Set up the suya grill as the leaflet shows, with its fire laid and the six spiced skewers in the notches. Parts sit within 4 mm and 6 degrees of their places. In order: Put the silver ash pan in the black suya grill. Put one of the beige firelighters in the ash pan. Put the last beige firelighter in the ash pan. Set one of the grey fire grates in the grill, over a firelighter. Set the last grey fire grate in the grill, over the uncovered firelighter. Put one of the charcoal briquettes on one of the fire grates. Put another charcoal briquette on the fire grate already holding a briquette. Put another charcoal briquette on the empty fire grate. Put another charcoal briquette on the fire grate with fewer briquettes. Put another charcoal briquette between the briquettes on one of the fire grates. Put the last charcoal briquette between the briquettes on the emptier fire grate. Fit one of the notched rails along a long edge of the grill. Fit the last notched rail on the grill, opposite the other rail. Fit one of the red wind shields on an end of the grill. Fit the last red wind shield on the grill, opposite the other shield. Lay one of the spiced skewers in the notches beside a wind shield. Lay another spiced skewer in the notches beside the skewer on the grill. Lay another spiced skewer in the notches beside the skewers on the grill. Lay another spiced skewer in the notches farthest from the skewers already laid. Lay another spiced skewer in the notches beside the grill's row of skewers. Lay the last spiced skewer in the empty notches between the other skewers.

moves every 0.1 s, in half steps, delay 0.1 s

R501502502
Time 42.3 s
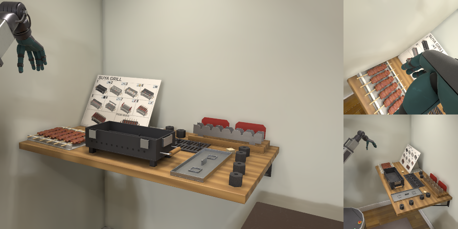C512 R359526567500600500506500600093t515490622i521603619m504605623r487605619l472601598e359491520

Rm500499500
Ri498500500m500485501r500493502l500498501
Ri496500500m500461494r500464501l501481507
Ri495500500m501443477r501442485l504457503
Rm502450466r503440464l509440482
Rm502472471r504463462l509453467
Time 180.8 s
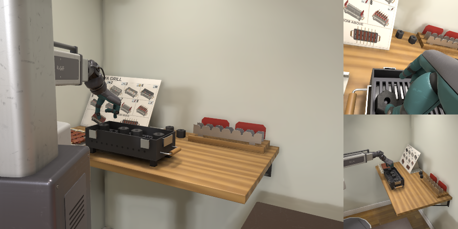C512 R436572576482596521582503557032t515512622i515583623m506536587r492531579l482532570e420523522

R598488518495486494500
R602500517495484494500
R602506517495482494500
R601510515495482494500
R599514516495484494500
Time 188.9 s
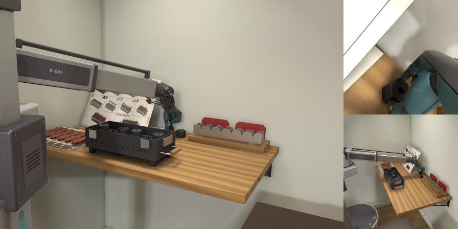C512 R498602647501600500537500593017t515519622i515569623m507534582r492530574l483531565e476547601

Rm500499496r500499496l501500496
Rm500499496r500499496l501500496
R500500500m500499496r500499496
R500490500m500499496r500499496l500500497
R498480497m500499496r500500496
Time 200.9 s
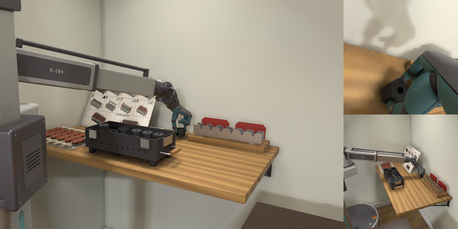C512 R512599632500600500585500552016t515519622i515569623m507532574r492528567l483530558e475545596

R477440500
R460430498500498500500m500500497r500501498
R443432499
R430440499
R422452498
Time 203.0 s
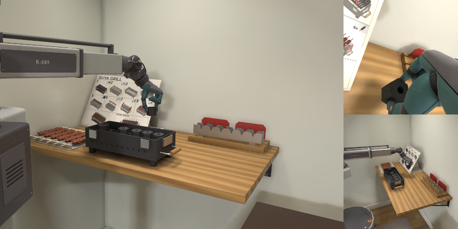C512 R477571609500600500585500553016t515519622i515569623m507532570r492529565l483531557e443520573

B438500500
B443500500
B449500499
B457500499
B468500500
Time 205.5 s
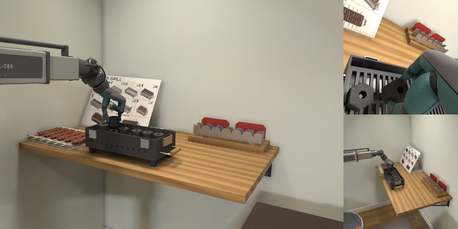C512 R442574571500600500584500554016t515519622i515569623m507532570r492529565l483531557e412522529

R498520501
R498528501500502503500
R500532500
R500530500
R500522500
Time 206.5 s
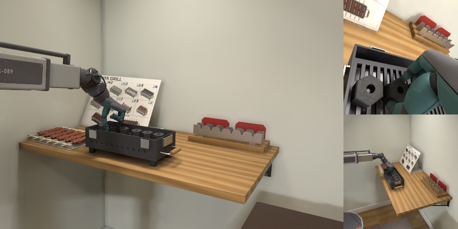C512 R441584570498600500585502553016t515519622i515569623m507532570r492529565l483531557e413530530

Rt501508499i501492499
Rt501500500i500501500r500500501
Rt500499500r500500501
Rr500500499
Rt500499500i500501500r500500499
hold
Rt500495500i500505500m500500501r499500500
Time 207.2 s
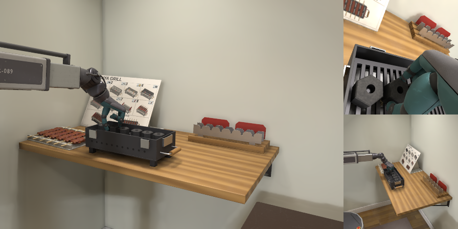C512 R441584570498600500585502553019t515517622i515571623m507532570r492529565l483531557e413530530

R501504502t500493500i500510500m500500503r499501506l499501504
Rt500495500m499502510r499501507l499501506
Rt500499500i500505500m500501507r500501504l500500509
R500502500t500502500m499503512r500501507l500501507
Rt500503500r500500505l500500503
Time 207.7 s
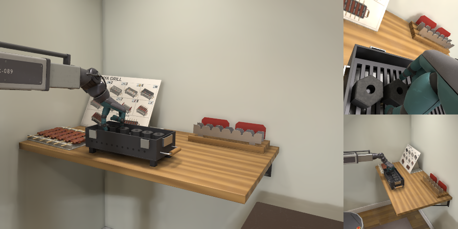C512 R442584571498600500585502553031t515511622i515581623m507533577r492530572l482532563e413530530

Rr500501503l500501502
Rt500502500m500501503r500501502l500500504
Rm500501502
Rm500501501l500500502
Rl500501501
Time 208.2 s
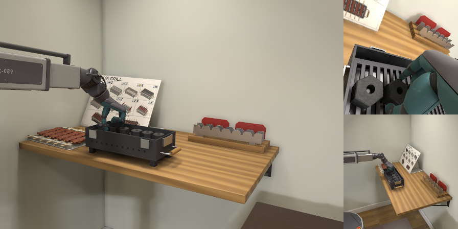C512 R442584571498600500585502553029t515515622i515581623m506536587r492531578l482532570e413530530

hold
hold
Rl500500501
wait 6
R500494500
R500482500
R500468500
R503460500
R506466501
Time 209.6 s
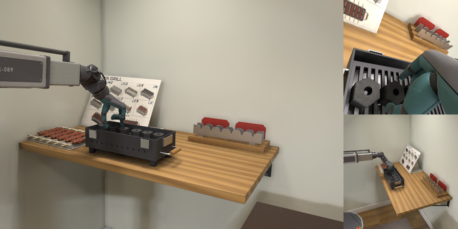C512 R442579570498600500585502553029t515515622i515581623m506536587r492531578l482532570e413526529

R507480499500498500500
R506492501
hold
hold
hold
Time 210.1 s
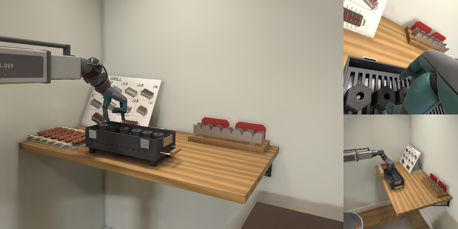C512 R443574570498600500584502554029t515515622i515581623m506536587r492531578l482532570e414522529

Rt500499500i500501500m500501501
Rt500494501i502507499m499506511
Rt500486501i505514498m498524528
Rt500480500i504519497m498544533
Rt500482499i506516497m500554523
Ri505509498m502545509
Rt500495499m502526501
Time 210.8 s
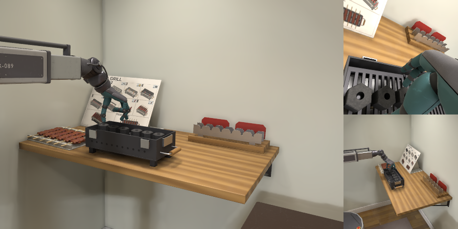C512 R443574570498600500584502554079t515495623i520600620m504579622r492531578l482532570e414522529

hold
hold
B502498500
B508491500
B517482500
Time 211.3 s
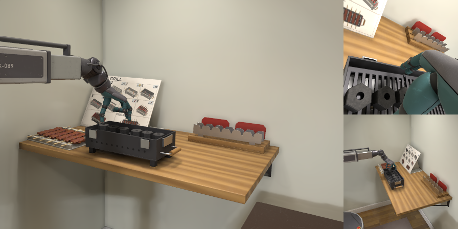C512 R443574571498600500584502554093t515490622i524603619m506604623r492531578l482532570e414522529

B525474500
B532467500
B537461500
R502504503 B541457500
B543455500
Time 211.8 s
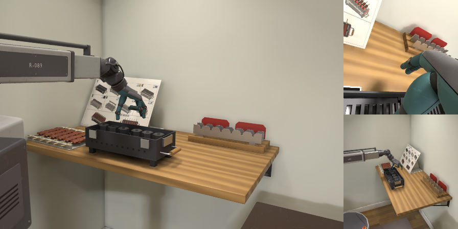C512 R459574584498600500584502554093t515490622i524603619m506604623r492531578l482532570e430522543

B543455500
B541457500
B537462500
B531468500
B523476500
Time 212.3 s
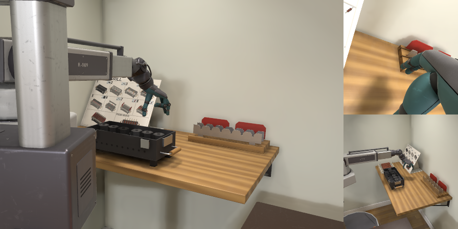C512 R484574605498600500584502554093t515490622i524603619m506604623r492531578l482532570e455522564

B514486500
hold
hold
hold
hold
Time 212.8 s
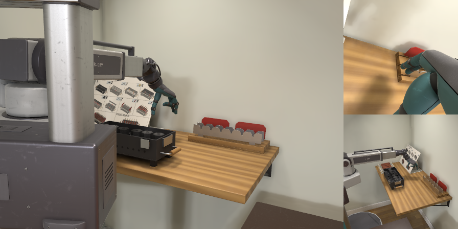C512 R491574612498600500584502554093t515490622i524603619m506604623r492531578l482532570e462522570

hold
R501502502t500501500
R508494501500498500500t500504500i500497501m500497500
R520486500t500508500i500494502m500493500
R532484498500496500500t500510500i500491503m500490500
R540484499500492500500t500510500i500490503m500489500
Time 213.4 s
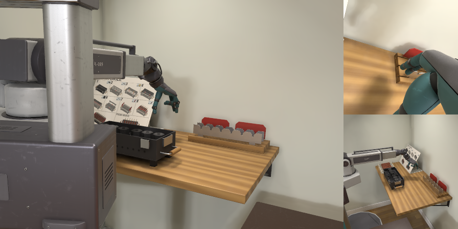C512 R493572612498600500584502555091t515495622i524601620m506601623r492531578l482532570e464520570

R544488501500490500500t500510500i500489502m500489500
R546494500500490500500t500511500i500489501m500490500
R546498500502490499500t500510500i500489501m500490500
R548500500500490497500t500507500i500490500m500489500
R548502500499490498500t500505500i500490500m500489500
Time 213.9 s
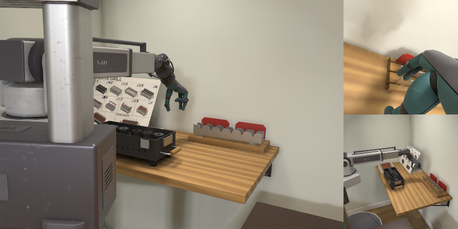C512 R505569611498600500579502562058t515511622i524583623m506584623r492531578l482532570e475517569

R547504499500490500500t500505500m500489500
R547504499502490499500t500506500i500492500m500489500
R547506499502490499500t500507500i500493500m500494500
R547508499500490500500t500508500i500493500m500495500
R546508500500490500500t500508500i500495500
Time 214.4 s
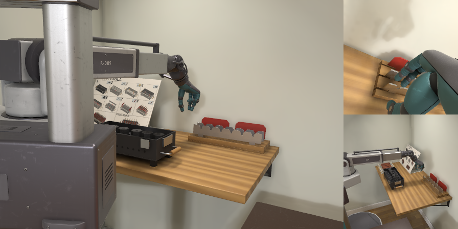C512 R518569611499600500572501569034t515520622i524570623m506568623r492531578l482532570e488518568

R548508500502490499500t500504500
R546508500502490499500t500505500
R546508500500490500500t500504499i500498499m500498499
R546506500500490500500t500503500i500500499m500500499
R547508499502490499500i500501500
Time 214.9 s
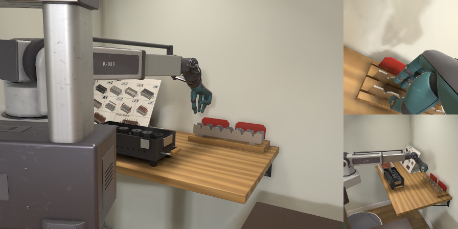C512 R531571611499600500565501576021t515529622i524564623m506565623r492531578l482532570e502519567

R546508500500490497500
R546508500499490498500
R546508500500490500500
R547508499502490499500
R547508499502490499500
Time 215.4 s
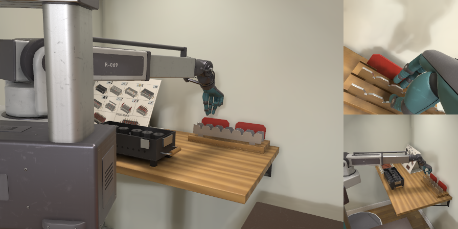C512 R544573611499600499557501582020t515530622i524565623m506565622r492531578l482532570e515521567

R546510500500490500500
R546512500500492500500
R546514500502492499500
R546514500502492499500
R543518500500492500500
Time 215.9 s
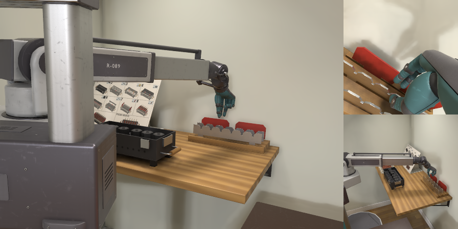C512 R557575610500600500549500587020t515530622i524565623m506565622r492531578l482532570e529523566

R538524500
R527526499500498500500
R513524500
R506516501
hold
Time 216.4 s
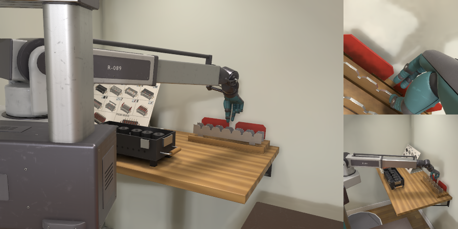C512 R565580610499600500546500589020t515530622i524565623m506565622r492531578l482532570e538528567

hold
hold
R498512501499500498500
R498524501
R498536501
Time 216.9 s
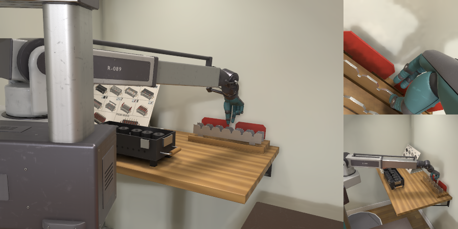C512 R566583610500600500546500589020t515530622i524565623m506565622r492531578l482532570e538529567

R498540501
R500534503
R500524500
R500514500
hold
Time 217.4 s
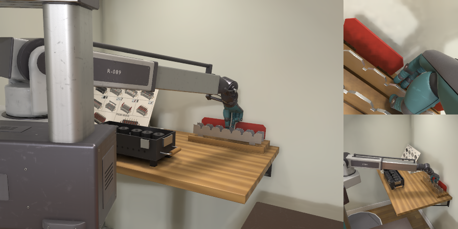C512 R565591610500600499546500589020t515530622i524565623m506565622r492531578l482532570e538536567

hold
Rt500504500i500496500m500498501
Rt500506499i500494499m500496500
Rt500506500m500495500
Rt500504500i500497499m500495500
Rt500503500i500499500m500496500
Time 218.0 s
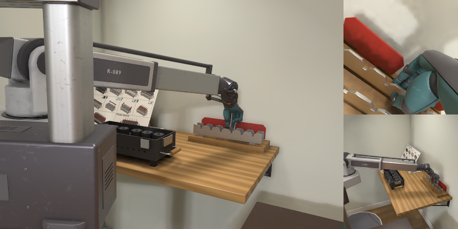C512 R566591610500600499546500589011t515535622i524560622m506562623r492531578l482532570e539537567

Rt499504500m500495500
Rt499504500m500495500
Rt500504500i500498500m500495500
Rt500500499i500495499m500499500
hold
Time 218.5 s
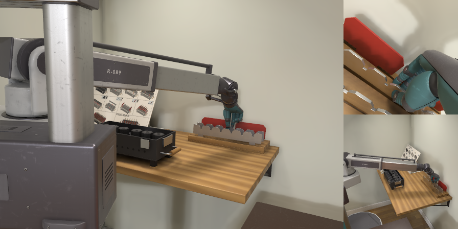C512 R566591610500600500546500589003t515539623i524559622m506555623r492531578l482532570e539537567

Ri500495498m500500499
Rt501505499i499499500m500497499
Rt501512496i499498499m500494497r500499497l501499498
Rt502516494i498495499m500492497r500499496l502499496
Rt502515494i499493498m499491496r500499496
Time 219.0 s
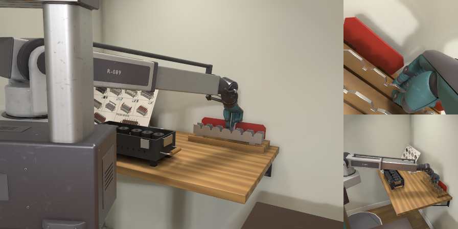C512 R566591610500600499546500589001t515539622i524555621m506555623r492531578l482532570e539537567

Rr500499496l502499496
Rr500499496l501499496
Ri498495498m500492496r500499496l501499496
Rr500499496l501499496
R500496500r500499496l501500497
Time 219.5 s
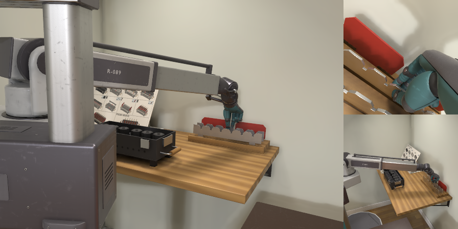C512 R566591610500600500546500589000t515540622i524554621m506554623r492529572l483530563e539537567

R500488500r500499496l501500497
R498476501r500499496
R498468501
R497456500t501515494r500500497l500501499
R494442499
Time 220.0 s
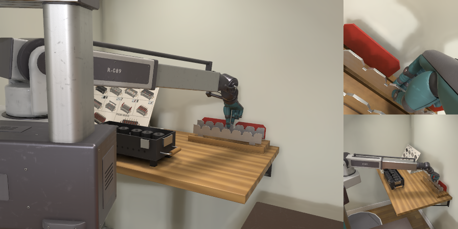C512 R565586610500600499546500589000t515540622i523554621m506554623r492528567l484530558e538533567

R479436496
R454436493r499500497l500501500
R433444489
R420454489
R413464487
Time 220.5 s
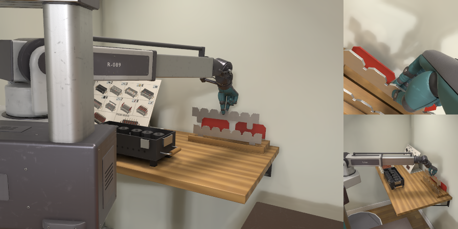C512 R556570609500600500546500589000t515540622i523554621m506554623r492528565l483531557e529519565

R408472486498500501500
R415478485
R422484488
R439490490
R458494495
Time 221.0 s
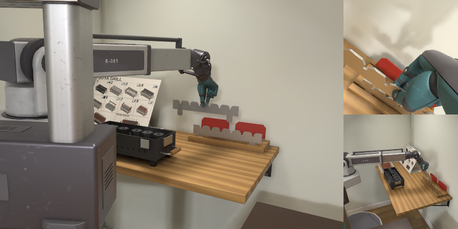C512 R533562605501600499546500589000t515540622i523554621m506554623r492528565l483531557e508512560

R479496499
hold
hold
hold
B498501500
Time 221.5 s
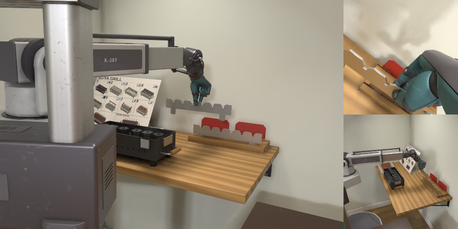C512 R527561604500600499546501589000t515540622i523554621m506554623r492528565l483531557e502511559

Rt501514494i500496499m499491496r500501498 B493506500
B484512500
R496498498 B475518499
B468524499
B463529499
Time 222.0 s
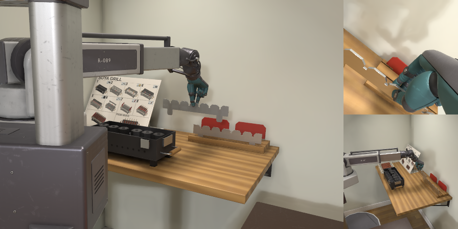C512 R523561598500600499546501589000t515540622i524554621m506554623r492529564l483531557e497511552

B458533499
B454535499
B451537498
B451537498
B452537499
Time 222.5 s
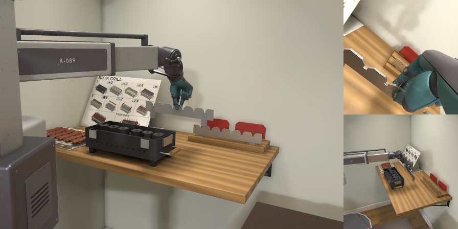C512 R504561575500600499546501589000t515540622i524554621m506554623r492529564l483531557e478511530

B455535499
B459531499
B464527499
B472522499
B479516499
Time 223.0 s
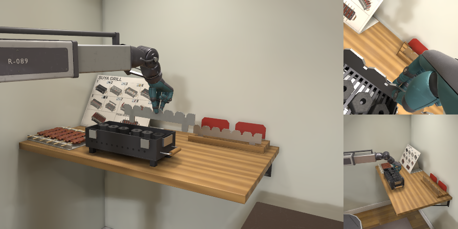C512 R485561552500600499547501588000t515540622i524554621m506554623r492529564l483531557e459511507

Rm499491495 B487509499
hold
hold
R490500500
R475496497
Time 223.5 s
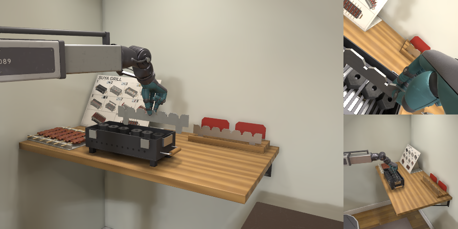C512 R480561546500600499547501588000t515540622i524554621m506553623r492529564l483531557e455511501

R449492494
R430490491
R413488489498498501500
R409492490
R414502491
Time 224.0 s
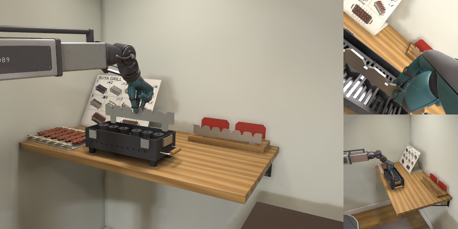C512 R465559544500600499546501589000t515540622i524554621m506553623r492529564l483531557e441509498

R429510494
R458518498500498503500
R483520501
R497512502
R498504501
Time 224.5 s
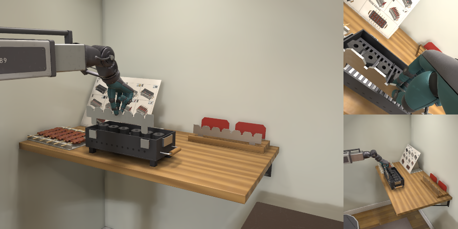C512 R450562543499600499546502589000t515540622i524554621m506553623r492529564l483531557e428512496

hold
hold
R501498502500498500500
R500498500501494502500
R499498498501492502500
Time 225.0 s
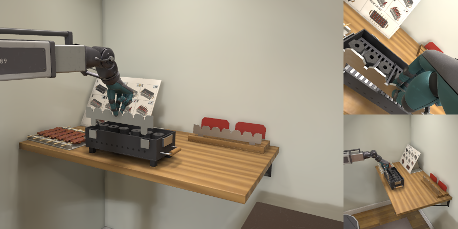C512 R449562543499600499545502589000t515540622i524554621m506553623r492529564l483531557e428512496

R499496498501492502500
hold
hold
hold
R498504501
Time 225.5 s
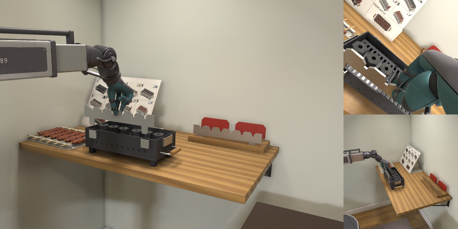C512 R449561543498600499540501592000t515540622i524554621m506553623r492529564l483531557e429511495

R498508501502500499500
R500510500
R499512498
R500512500
R500510500
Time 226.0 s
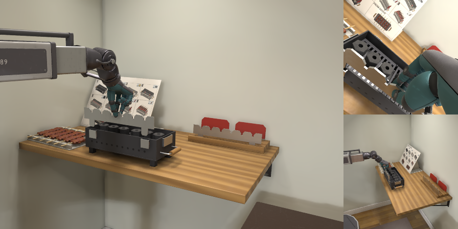C512 R449563543499600500540500592000t515540622i524554621m506553623r492529564l483531557e429513494

R500510500
R500510503
R500508503
R502506503
R504504505
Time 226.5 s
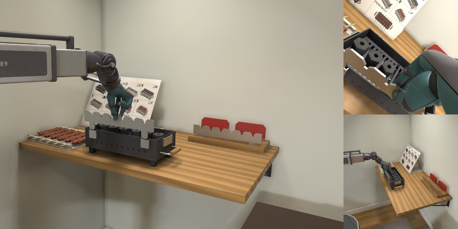C512 R449566543498600500540500592000t515540622i524554621m506553623r492529564l483531557e429515495

R502504506
R502502506
R503502508
R503502508
R504506505t500514494i499497499m499491495
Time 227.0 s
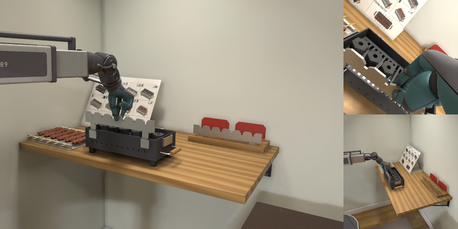C512 R450567544499600500540500592000t515540622i524554621m506553623r492529564l483531557e430516496

R501508502
R500510500
R499512498
R499512498
R498510497
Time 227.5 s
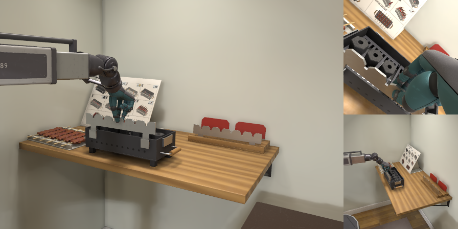C512 R450569545498600500540500592000t514540622i523555621m504553623r492529564l483531557e430518497

R498510497
R499510498
R500512500
R500512500
R500512500499500498500
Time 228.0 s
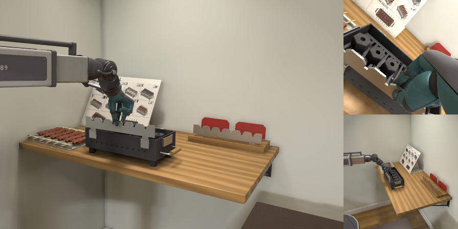C512 R450572544499600500540500592000t514540622i523555621m504553623r492529564l483531557e430520496

R500512500
R500510500
R500506500
R500500500
Rt500513495i500496499
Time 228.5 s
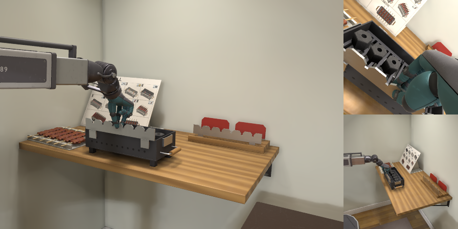C512 R450574544499600500540500592000t514540622i523555621m504553622r492529564l483531557e429522496

hold
hold
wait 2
R500504500t500507498i499498500m501496498r500500499
Rt500501500i499500500m500501500r500500499l501500500
R500502500t500499500i500501500r499500500l499500500
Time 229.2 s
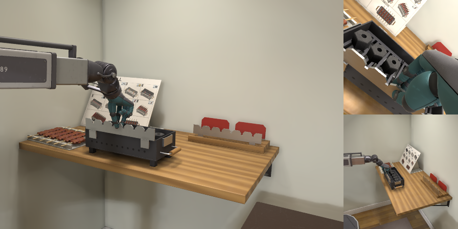C512 R450574544499600500540500592000t514539622i524555621m505554623r492529564l483531557e429522496

Rr499500500l499500500
Rt500499499i500501500m500501499r500500499l500500501
Rm500501500r501500500l501500500
Rt500495500i500505501m499505500r500500501l501500501
Rt500493500i500508501m500507500r500501507l500500507
Rt501495500i500506501m501506500r500501506l500500505
Rm502504500l500500507
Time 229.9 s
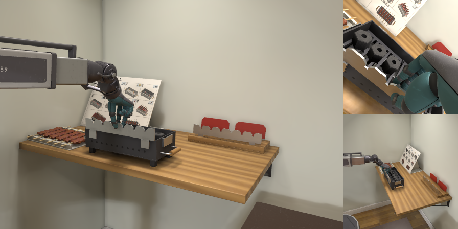C512 R450574544499600500540501592014t514532622i524562623m504561622r492529569l482531560e429522496

Rr499501503l500499506
Rr499502507l500501508
hold
hold
R500496500r500500501l500501502
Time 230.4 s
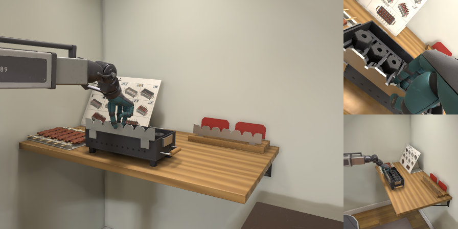C512 R450574544499600500540501592017t515531622i524564623m506563622r491531577l482532569e429522496

R500488500t500499500i500501500m500502500
R500476500
R500470500
R503474500i500501500
R505484503
